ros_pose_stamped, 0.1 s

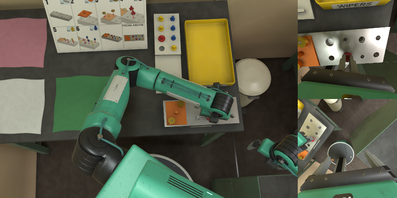R 397 -216 1095, 0 0 -100, 0 -100 0, 110. L 464 12 913, 0 0 -100, 40 -92 0, 12. Base. Camera 88 72 2221, 21 15 -97, 57 -82 0
right_pose: {position: {x: 0.3970, y: -0.2156, z: 1.0947}, orientation: {x: -1.000, y: 0.000, z: 0.000, w: 0.000}}
right_gripper: {position: 0.1100}
left_pose: {position: {x: 0.4635, y: 0.0115, z: 0.9131}, orientation: {x: 0.979, y: 0.203, z: 0.001, w: 0.000}}
left_gripper: {position: 0.0117}
base: {forward: 0.0000, left: 0.0000, turn_left: 0.000}

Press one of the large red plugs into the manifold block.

right_pose: {position: {x: 0.3981, y: -0.2156, z: 1.0942}, orientation: {x: -1.000, y: 0.000, z: 0.000, w: 0.000}}
left_pose: {position: {x: 0.4629, y: 0.0116, z: 0.9034}, orientation: {x: 0.978, y: 0.208, z: -0.004, w: 0.001}}
left_gripper: {position: 0.0001}
base: {forward: 0.0001, left: 0.0001, turn_left: 0.000}
